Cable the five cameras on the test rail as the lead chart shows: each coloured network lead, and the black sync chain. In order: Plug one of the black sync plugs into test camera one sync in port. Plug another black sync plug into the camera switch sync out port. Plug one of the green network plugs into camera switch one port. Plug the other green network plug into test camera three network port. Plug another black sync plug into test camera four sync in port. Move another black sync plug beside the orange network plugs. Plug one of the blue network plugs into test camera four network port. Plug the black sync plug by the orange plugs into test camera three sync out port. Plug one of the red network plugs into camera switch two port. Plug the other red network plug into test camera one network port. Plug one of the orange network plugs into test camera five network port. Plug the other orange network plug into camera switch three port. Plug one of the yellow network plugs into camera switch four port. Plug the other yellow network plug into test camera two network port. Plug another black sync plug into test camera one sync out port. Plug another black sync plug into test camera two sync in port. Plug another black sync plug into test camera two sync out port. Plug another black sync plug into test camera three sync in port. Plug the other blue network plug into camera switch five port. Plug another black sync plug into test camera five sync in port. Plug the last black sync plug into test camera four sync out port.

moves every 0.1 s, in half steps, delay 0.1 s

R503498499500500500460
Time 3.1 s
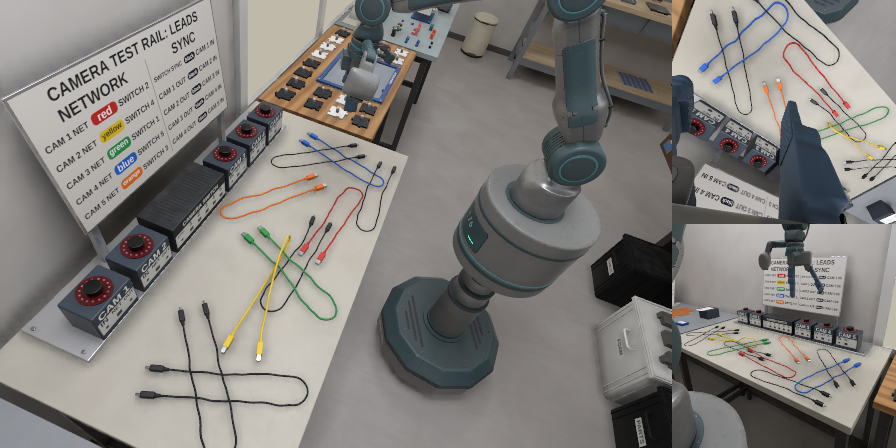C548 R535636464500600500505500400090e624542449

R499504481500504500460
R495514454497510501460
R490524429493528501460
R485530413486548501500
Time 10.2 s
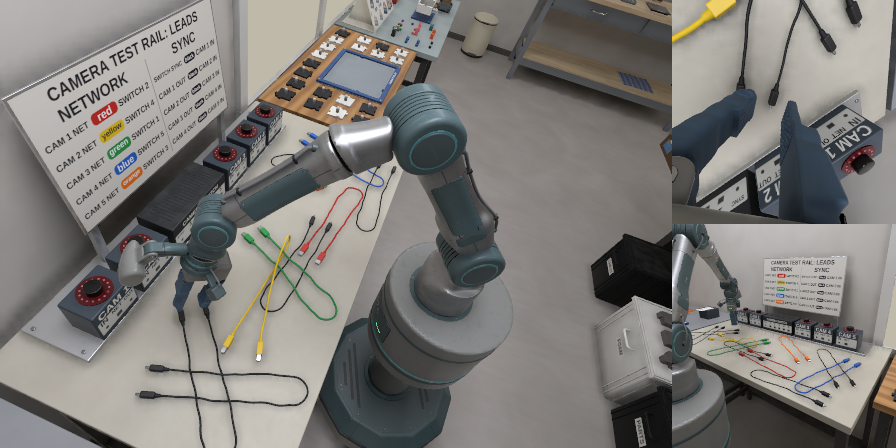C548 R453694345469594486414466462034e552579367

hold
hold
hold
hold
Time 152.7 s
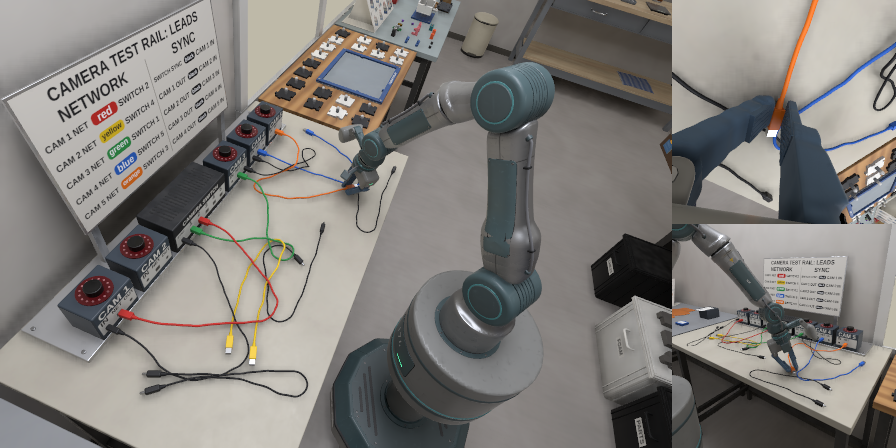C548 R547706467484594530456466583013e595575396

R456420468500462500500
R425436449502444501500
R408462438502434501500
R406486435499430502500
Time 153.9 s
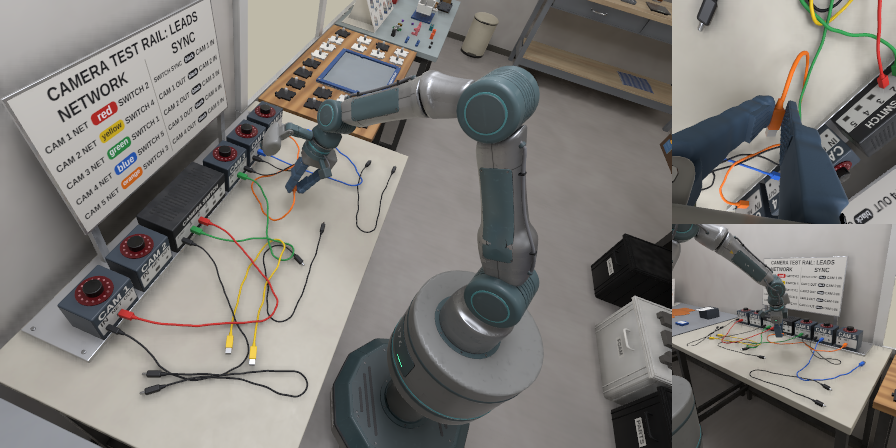C548 R501689436465593492410464476013e585577389

R420500438499430502500
R418500437498430504500
R410502435496430503500
R406508435497434501500
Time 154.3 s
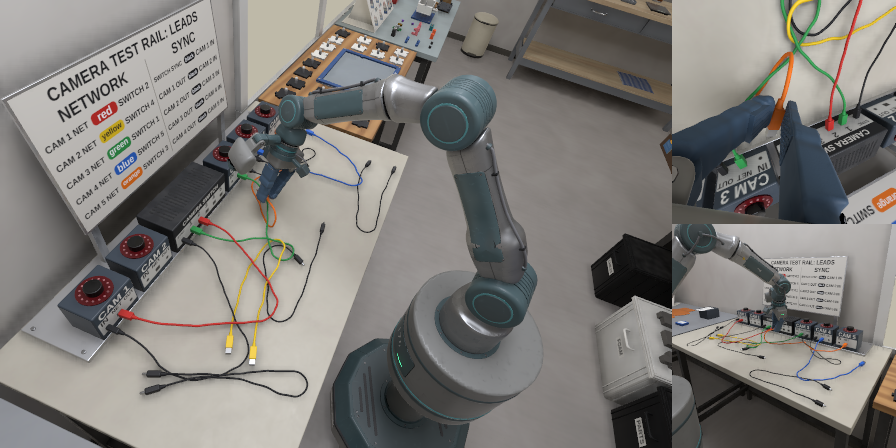C548 R483689423474593475435464433013e571585391

R411526446499448502500
R425542463498464504500
R450548483498482504500
R471544496
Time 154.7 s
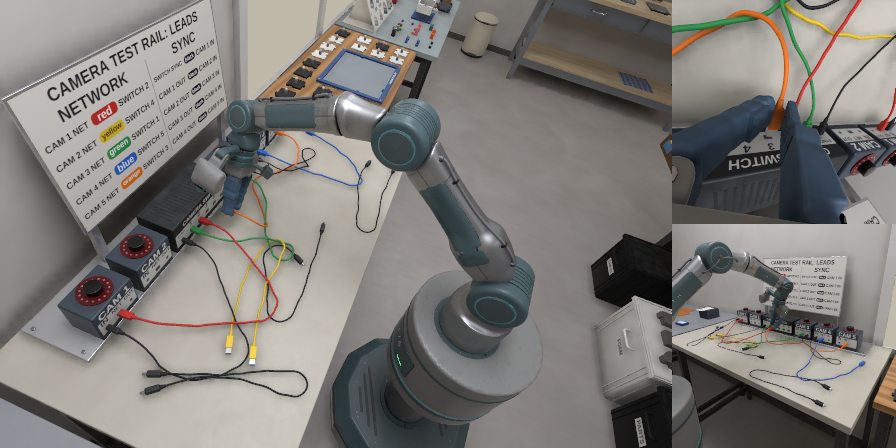C548 R464694412486593466467463413013e553602393

R487524502
hold
R503498499500500500500
hold
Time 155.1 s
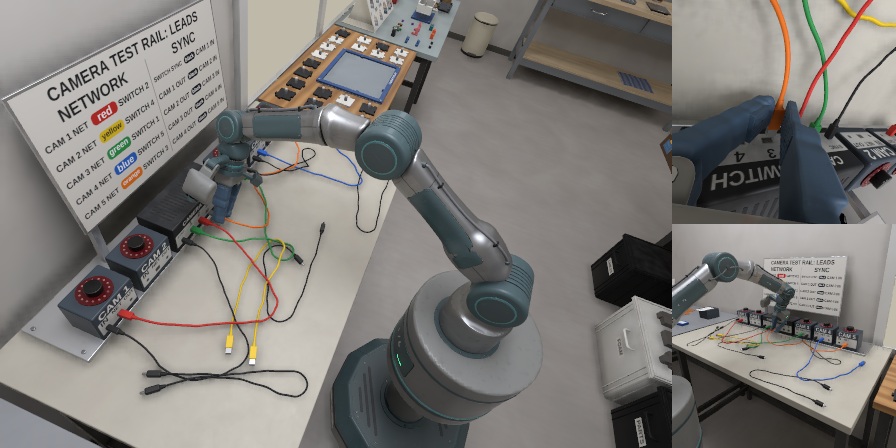C548 R459701412485592465469462413013e549608394

hold
hold
R499496502
R495498504501498498500
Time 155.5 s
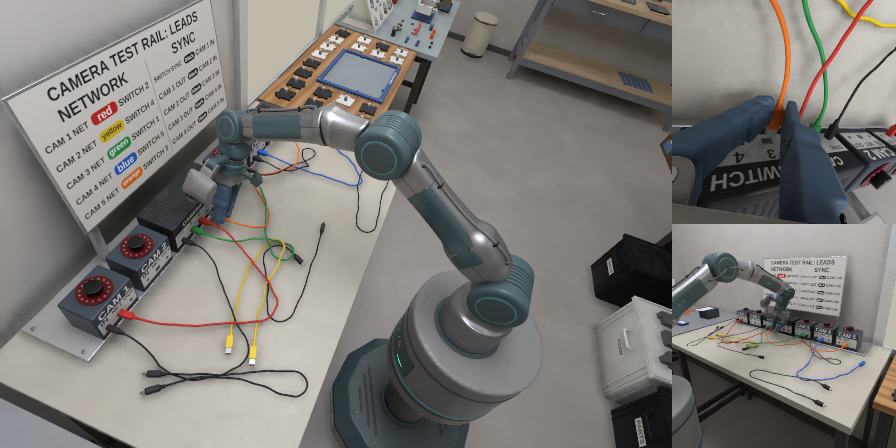C548 R459701412486592465469462413013e548608394

R493498505
R492498503
R493496501
R493496501
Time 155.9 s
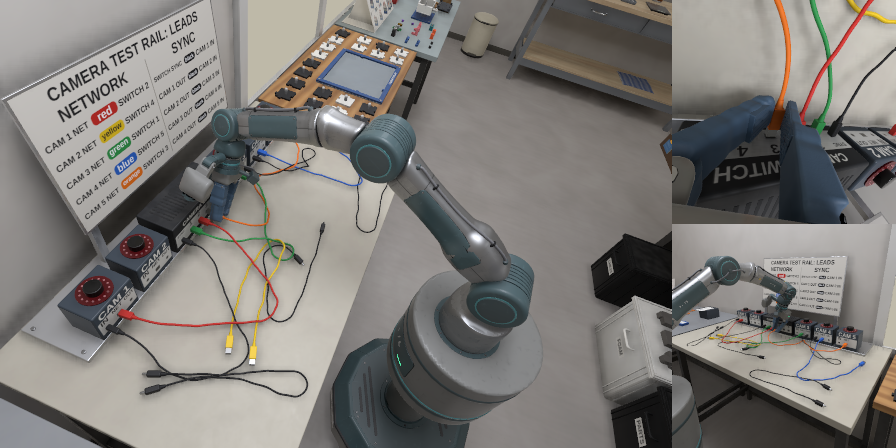C548 R457701413487593465470463412013e547611395

R493498501
R490498502
R489498503
R489498503
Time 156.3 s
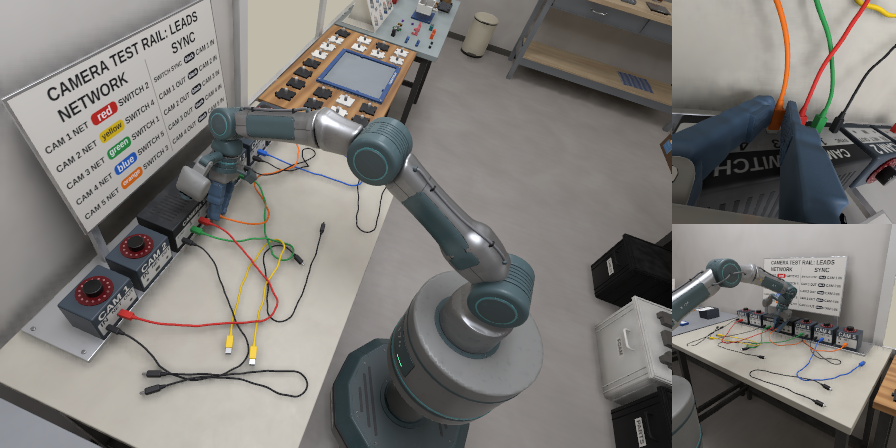C548 R456701414487593465470463412013e545613395

R486498504
R485498503
hold
hold
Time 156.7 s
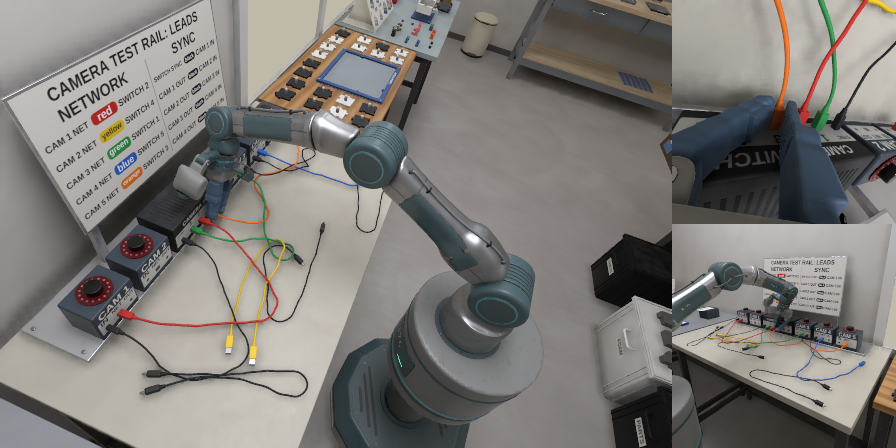C548 R454701414488593465469463412013e544616396

R497498501
R500498500503500504510
R500498500501500503504
R500494500
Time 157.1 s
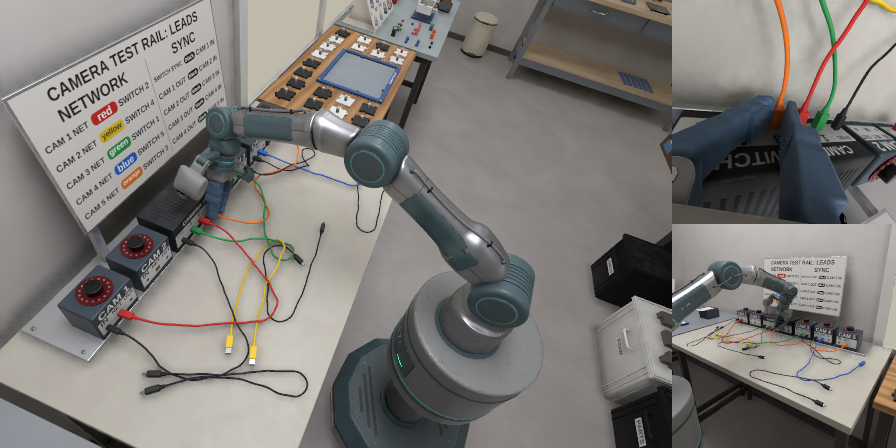C548 R454701414487593465470463412013e544616395

R502482501
R506466497502498501514
R521454473502490501500
R537454443500480500500
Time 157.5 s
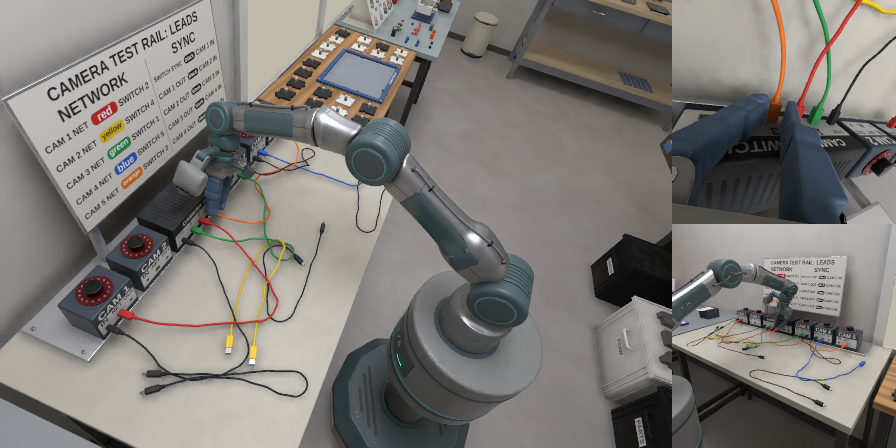C548 R455696414487593465471463412027e545614395

R549468411500460500500
R553486390503442499500
R553498386503432499500
R552500392501428498500
